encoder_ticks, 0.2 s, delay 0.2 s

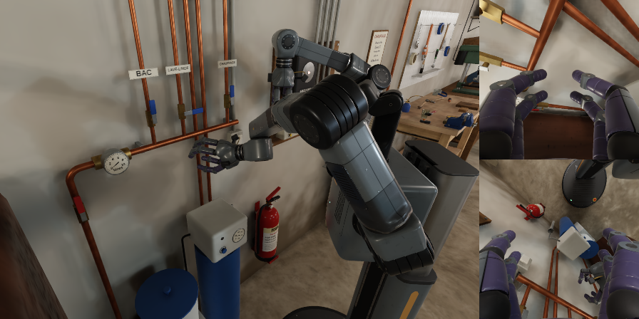R joints 41 141 -8 114 -36 108 100, 295 -343 1398, 0 0 -100, 0 100 0, 151, tips 22 -87 176, 22 87 176, -22 87 176, -22 -87 176. L joints 149 1 -118 108 -123 51 -42, 610 -210 1258, 90 -33 -30, -40 -29 -87, 44, tips 22 32 176, 22 -31 176, -22 -31 176, -22 32 176. Torso joints 674. Camera 394 678 1722, 6 -88 -47, -100 -6 0
2519,3652,1962,3345,1643,3275,3184,151,22,-87,176,22,87,176,-22,87,176,-22,-87,176,3742,2059,706,3281,650,2631,1572,44,22,32,176,22,-31,176,-22,-31,176,-22,32,176,674

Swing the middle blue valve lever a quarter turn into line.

2517,3653,1964,3343,1644,3275,3184,151,22,-87,176,22,87,176,-22,87,176,-22,-87,176,3770,2102,743,3320,518,2595,1521,44,22,32,176,22,-31,176,-22,-32,176,-22,31,176,674
